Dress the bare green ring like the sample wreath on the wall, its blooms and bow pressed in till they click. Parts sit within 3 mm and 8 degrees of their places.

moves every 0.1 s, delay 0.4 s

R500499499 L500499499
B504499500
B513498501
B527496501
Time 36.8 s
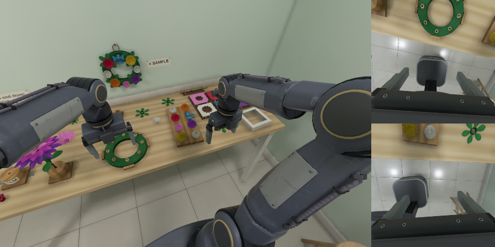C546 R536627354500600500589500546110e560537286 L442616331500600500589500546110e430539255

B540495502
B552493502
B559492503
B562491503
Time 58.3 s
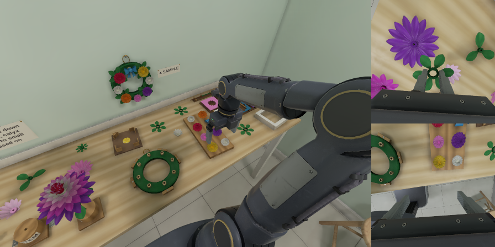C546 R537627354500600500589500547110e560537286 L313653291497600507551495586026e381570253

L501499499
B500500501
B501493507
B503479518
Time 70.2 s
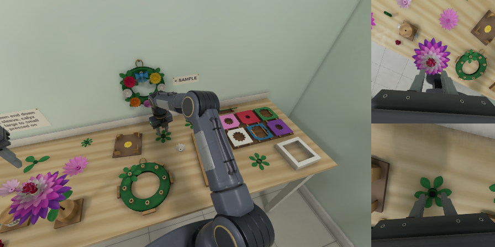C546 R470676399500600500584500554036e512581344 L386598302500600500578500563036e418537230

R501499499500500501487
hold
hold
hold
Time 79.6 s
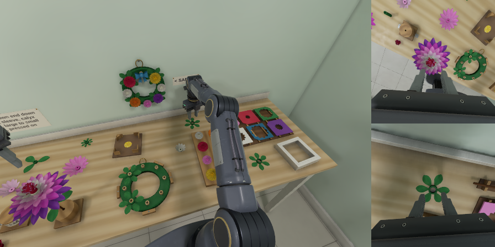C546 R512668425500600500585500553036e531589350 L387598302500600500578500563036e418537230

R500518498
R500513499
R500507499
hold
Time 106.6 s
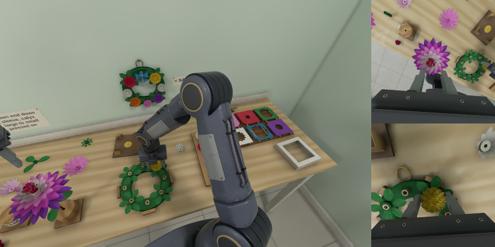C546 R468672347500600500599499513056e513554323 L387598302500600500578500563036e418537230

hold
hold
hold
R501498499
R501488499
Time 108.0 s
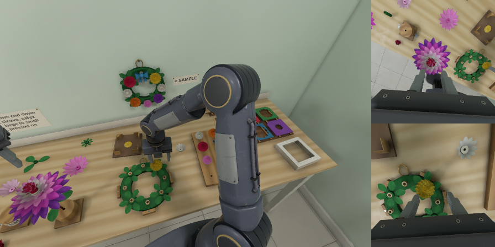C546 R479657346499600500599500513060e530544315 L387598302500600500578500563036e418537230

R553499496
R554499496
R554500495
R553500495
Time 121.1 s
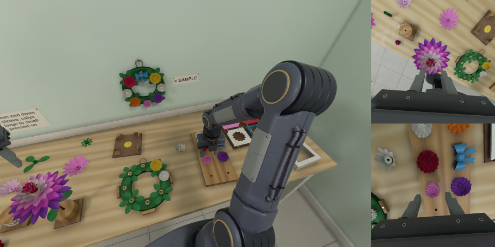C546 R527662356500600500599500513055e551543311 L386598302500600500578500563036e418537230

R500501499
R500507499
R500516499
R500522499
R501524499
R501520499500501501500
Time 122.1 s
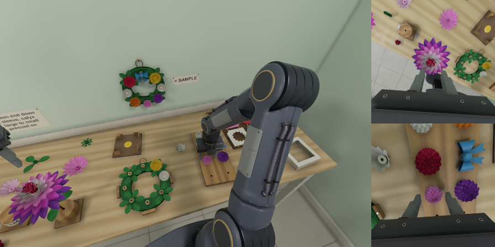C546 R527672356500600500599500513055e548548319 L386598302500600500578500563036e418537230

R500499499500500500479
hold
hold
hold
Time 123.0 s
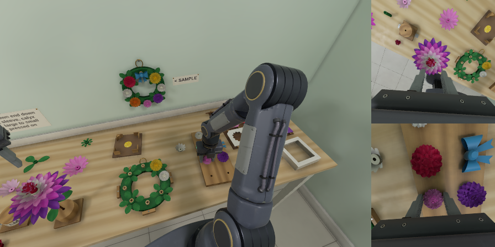C546 R527675356500600500599500512041e547549320 L386598302500600500578500563036e418537230

R500489499
R500476499500500500497
R498463497
R493457494
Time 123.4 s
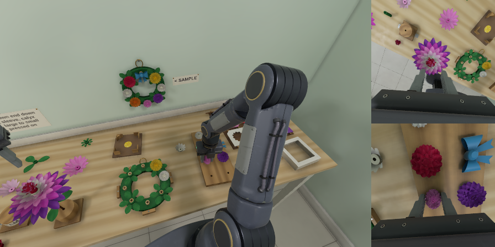C546 R527675356500600500599500512036e547549320 L386598302500600500578500563036e418537230

R481462486
R470472477
R461485471
R459494470
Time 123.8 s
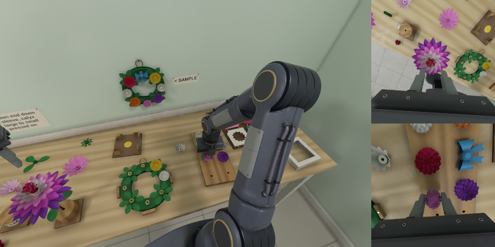C546 R526666355500600500599500512035e549545314 L386598302500600500578500563036e418537230

R458499469
R459500468e487500505
R458500468
R458500468
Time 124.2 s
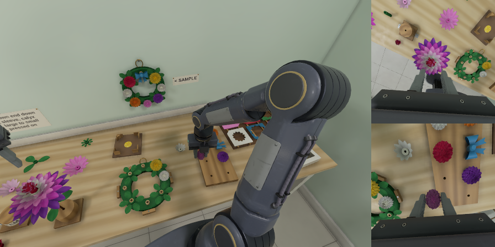C546 R513654346500600500599500512034e548540304 L386598302500600500578500563036e418537231

R458500469
R457500468
R458499468
R458499468
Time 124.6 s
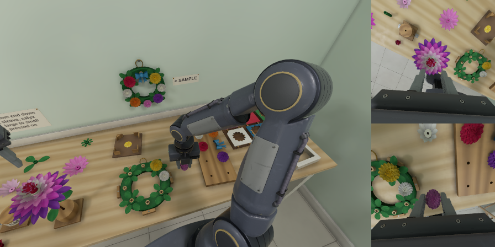C546 R496654333500600500599500512034e542539306 L386598302500600500578500563036e418537231

R461501470
R463503473
R472505479
R482507486
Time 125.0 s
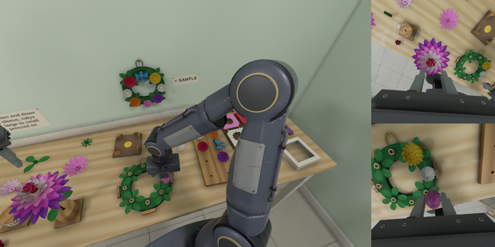C546 R480654322500600500599500512034e533540307 L386598302500600500578500563036e418537231

R493505493
hold
hold
hold
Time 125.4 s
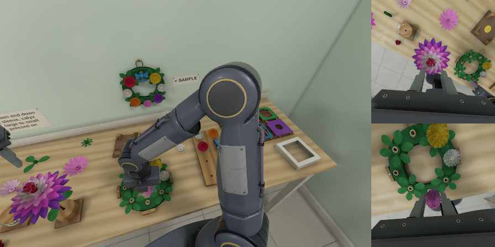C546 R465655311500600500599500512034e520541307 L387598302500600500578500563036e418537231

hold
hold
hold
R502500500
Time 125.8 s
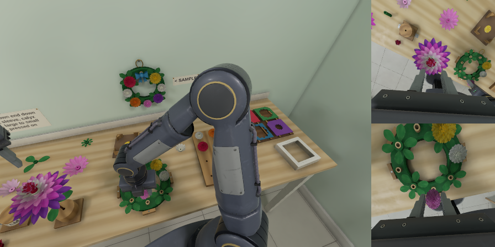C546 R463657309500600500599500512034e517542307 L386598302500600500578500563036e418537231

hold
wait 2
R501507497500500500497
R501515495
R501521494
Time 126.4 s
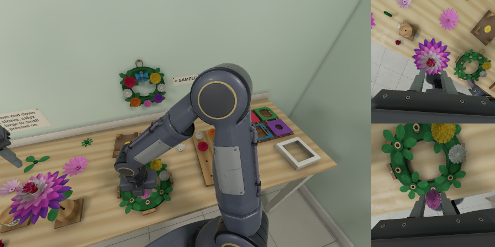C546 R463657310500600500599500512034e517542307 L386598302500600500578500563036e418537231

R501522495
R501519497
R501516498
R501512499
R501510499501499500497
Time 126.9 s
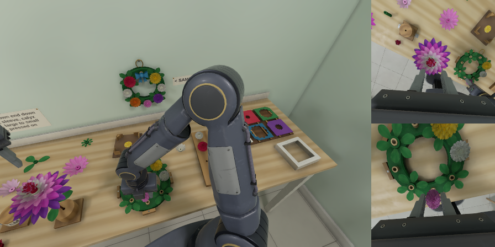C546 R463662308500600500599500512033e513543308 L386598302500600500578500563036e418537231

R501508500
R501507499500500501497
R501505500
R501504500500500500500
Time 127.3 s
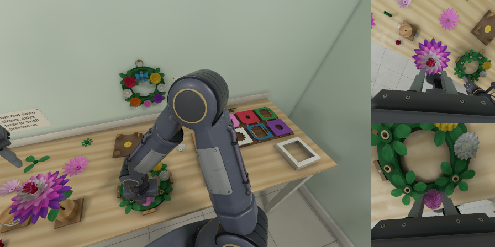C546 R463669307500600500599500512039e507546309 L386598302500600500578500563036e418537231

R501504500500500500497
hold
R501503500500500500507
hold
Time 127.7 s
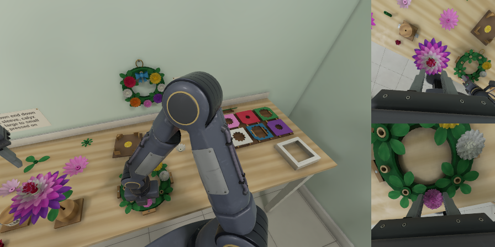C546 R463672308499600500599501513044e505547309 L386598302500600500578500563036e418537231

hold
hold
R501499500
R501496500
R501495499
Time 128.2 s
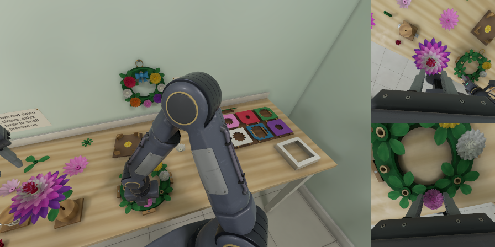C546 R463673308500600500599500513045e505547309 L386598302500600500578500563036e418537231

hold
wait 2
R501501500500500500510
R501502500
hold
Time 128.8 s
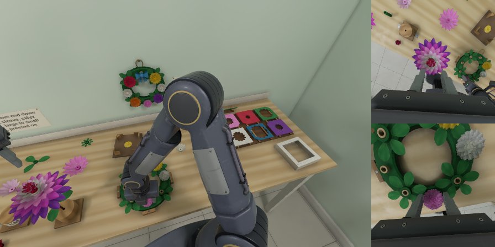C546 R463672308500600500599500513045e506547309 L386598302500600500578500563036e418537231

R500500500
hold
R501498499
R502488499
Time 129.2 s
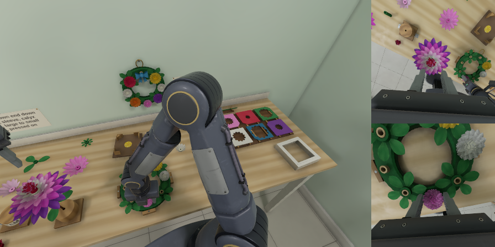C546 R463672308500600500599500513055e505547309 L387598302500600500578500563036e418537231

R503476500500500500512
R511466506
R521463513500501500500
R534473520500502500500
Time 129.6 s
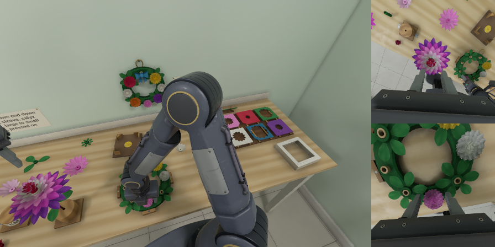C546 R463672308500600500599500513055e505547309 L387598302500600500578500563036e418537231

R542486525500503500500
R547496528500503500500
R547498529500503500500
R548499529500503499500
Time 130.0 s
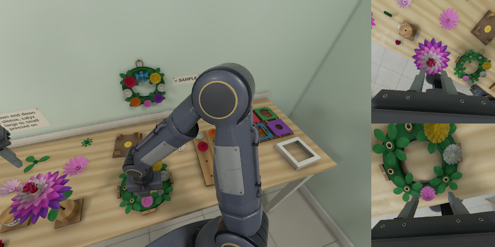C546 R469658311499600500599501512067e518542307 L386598302501600500578500563036e418537231

R547500528501503499500
R547500528501503500500
R547500529500503500500
R546499529500503499500
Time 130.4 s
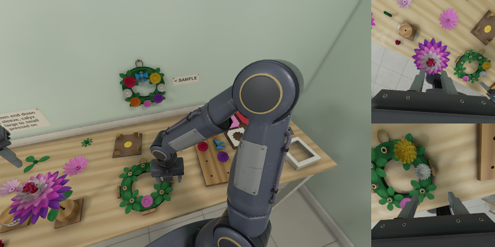C546 R488656323499600500600501508067e535539305 L386598302500600500578500563036e418537231

R547499529500503499500
R546499528501502500500
R546500528501503500500
R546500528
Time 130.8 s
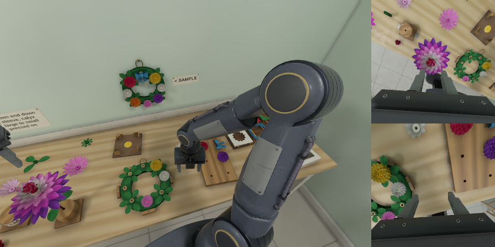C546 R507657335499600500600501504067e547539303 L386598302500600500578500563036e418537231

R547500528500503499500
R545503527500503499500
R541507525500503500500
R529512518
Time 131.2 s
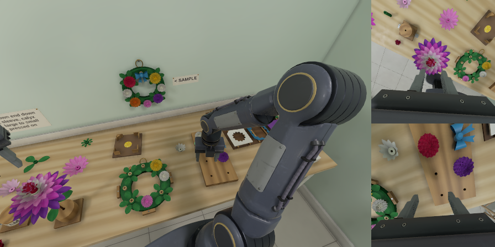C546 R529657349499600500600501499067e554540302 L386598302500600500578500563036e418537231

R516514510
R506509503501500499500
R502503500
R500499499
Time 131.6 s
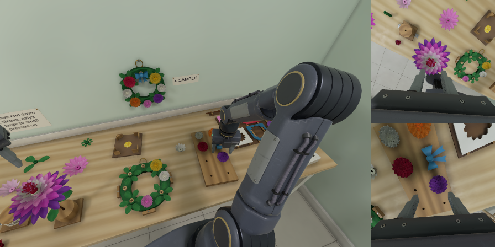C546 R544659358499600500600501496067e555542305 L386598302500600500578500563036e418537231

hold
hold
hold
R499499499
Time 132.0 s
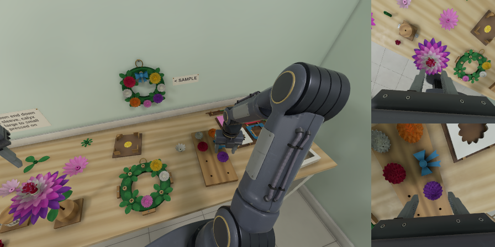C546 R547662360500600500600500496067e555544309 L386598302500600500578500563036e418537230

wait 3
R500507499e503504506
R500516498
R501523498
R500523499
